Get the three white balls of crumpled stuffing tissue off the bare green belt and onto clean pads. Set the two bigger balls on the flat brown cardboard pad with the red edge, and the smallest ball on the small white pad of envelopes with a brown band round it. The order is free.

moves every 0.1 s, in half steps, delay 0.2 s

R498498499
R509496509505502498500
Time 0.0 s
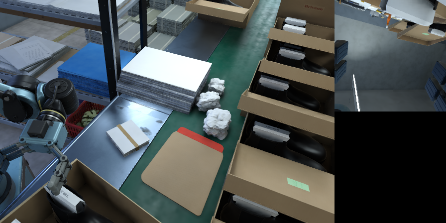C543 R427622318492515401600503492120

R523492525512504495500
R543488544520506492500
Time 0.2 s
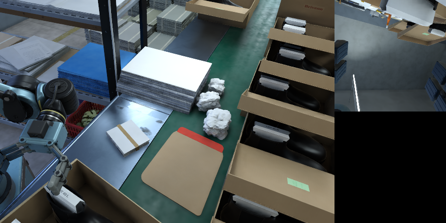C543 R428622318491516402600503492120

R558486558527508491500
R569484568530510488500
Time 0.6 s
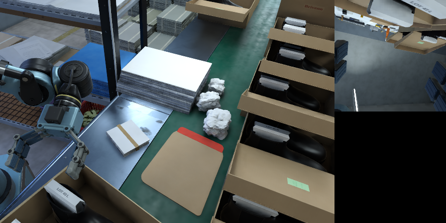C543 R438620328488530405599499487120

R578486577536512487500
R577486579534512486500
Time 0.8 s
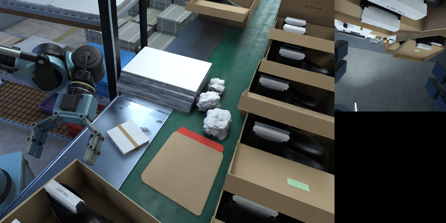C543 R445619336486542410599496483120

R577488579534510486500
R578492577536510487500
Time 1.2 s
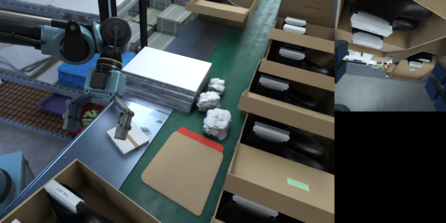C543 R464617355484566426596492472120

R577498579533508487500
R579500580534510486500
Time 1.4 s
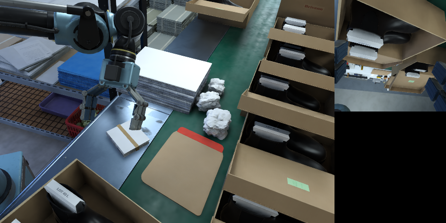C543 R470616361485573433595491469120

R579500580534510486500
R580504578531510487500
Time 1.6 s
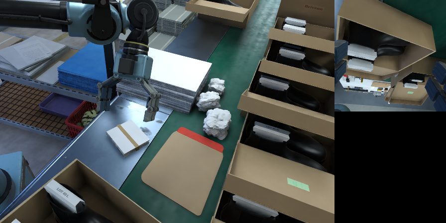C543 R478616369486580442593491465120

R580508578531508487500
R579510580533508487500
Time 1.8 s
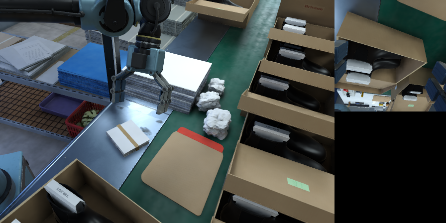C543 R486617377487587452591491460120

R577510579533508487500
R578512577531510487500
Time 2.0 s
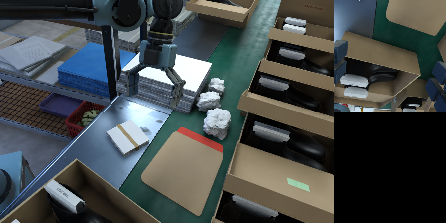C543 R497618388490593464589492455120

R578514577531510487500
R580516578531508487500
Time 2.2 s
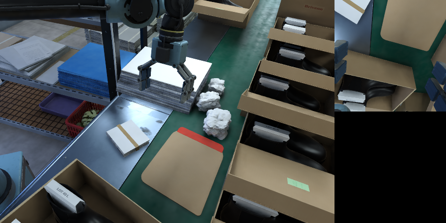C543 R505620396493596475587494451120

R580518578530508486500
R574518575529508487500
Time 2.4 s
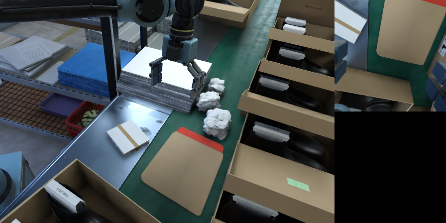C543 R511621402495598483586495449120

R568516570528508489500
R555512555523506489500
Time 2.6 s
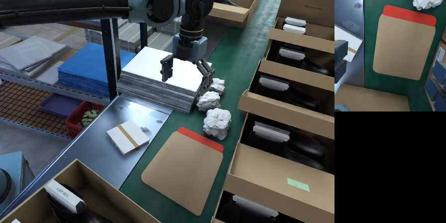C543 R519623410499600492584497446120

R541508538516504490500
R522504522510504494500
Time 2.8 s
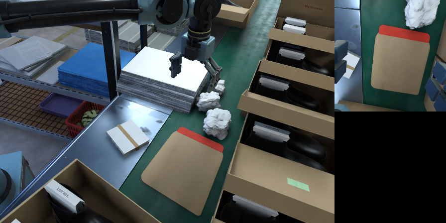C543 R526625417502600501582499443120

hold
R500498500503500499500
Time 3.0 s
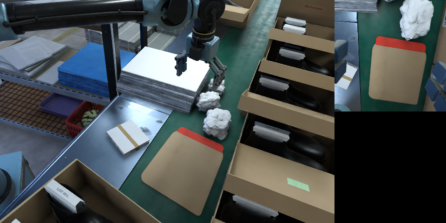C543 R530626421504600506582500442120

hold
hold
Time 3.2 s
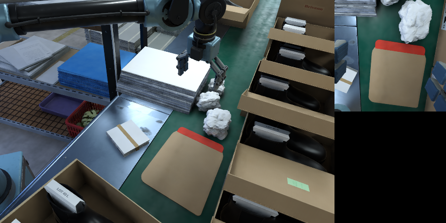C543 R530626421505600507581500441120

R501508498502502496500
R507526495506506492500
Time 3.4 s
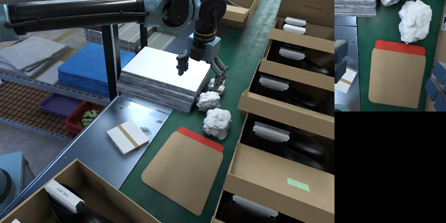C543 R530626421505600507581500442120

R515546492512512490500
R521562486515516487500
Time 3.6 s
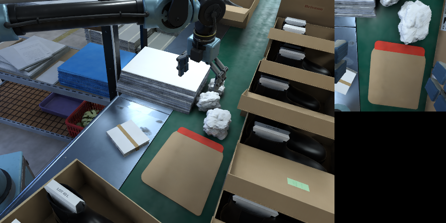C543 R531628421506599508581500441120

R526574484517518484500
R526578484519518480500
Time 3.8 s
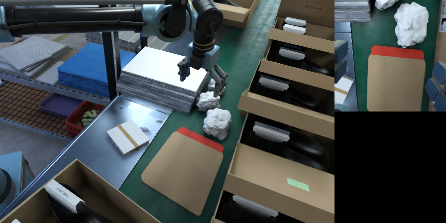C543 R533633420510599512578500437120

R525576486518518482500
R521568484517516484500
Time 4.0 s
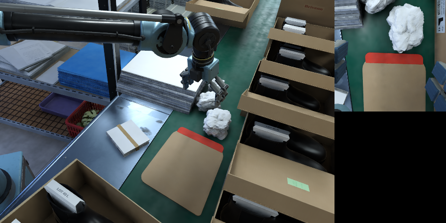C543 R536642419517597517573499432120

R517554488513512488500
R512536490509510491500
